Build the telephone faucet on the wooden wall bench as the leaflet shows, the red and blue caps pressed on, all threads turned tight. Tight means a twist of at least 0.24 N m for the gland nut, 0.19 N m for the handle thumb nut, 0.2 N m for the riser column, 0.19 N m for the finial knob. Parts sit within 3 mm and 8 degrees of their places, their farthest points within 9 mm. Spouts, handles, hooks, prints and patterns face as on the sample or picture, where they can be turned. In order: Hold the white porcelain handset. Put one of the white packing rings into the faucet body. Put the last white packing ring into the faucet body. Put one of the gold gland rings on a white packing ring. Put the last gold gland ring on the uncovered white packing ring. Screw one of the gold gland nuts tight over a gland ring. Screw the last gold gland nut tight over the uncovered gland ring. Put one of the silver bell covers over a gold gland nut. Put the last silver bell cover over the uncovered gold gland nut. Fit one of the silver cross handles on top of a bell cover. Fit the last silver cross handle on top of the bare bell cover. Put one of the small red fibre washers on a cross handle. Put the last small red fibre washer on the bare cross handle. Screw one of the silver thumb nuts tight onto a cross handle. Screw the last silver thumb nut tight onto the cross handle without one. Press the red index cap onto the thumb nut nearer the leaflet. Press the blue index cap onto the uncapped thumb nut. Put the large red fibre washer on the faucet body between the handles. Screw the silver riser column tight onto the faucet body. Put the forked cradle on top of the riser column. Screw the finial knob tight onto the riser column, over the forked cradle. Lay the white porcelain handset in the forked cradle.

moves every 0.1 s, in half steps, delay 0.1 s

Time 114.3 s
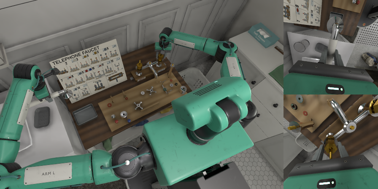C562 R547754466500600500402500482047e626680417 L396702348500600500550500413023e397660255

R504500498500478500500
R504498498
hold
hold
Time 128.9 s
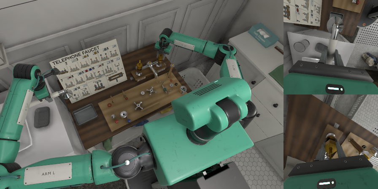C562 R547755465499600501588501452035e627685416 L396702348500600500550500413023e397660255

R504496498497610500500e490502502
R504496498497610500500
R504496498496608502500
R504496498496602502500
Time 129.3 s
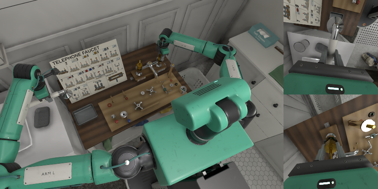C562 R547755465500600502524501403035e627686416 L396702348500600500550500413023e397660255

R503496497496564502500
hold
hold
hold
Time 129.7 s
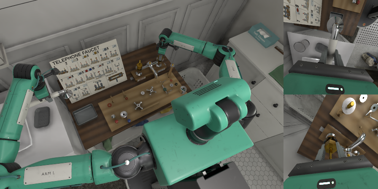C562 R547755465501600501475501403035e627687416 L396702348500600500550500413023e397660255

R504496498497500503512
hold
hold
hold
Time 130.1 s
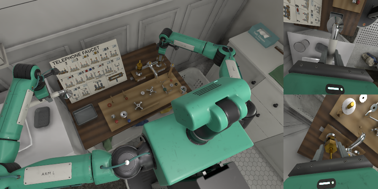C562 R547755465500600501475501403047e627687416 L396701348500600500550500413023e397660255

R501500499497492500500
R500500497500454500500
R500498497501412501500
R504498498500394500500
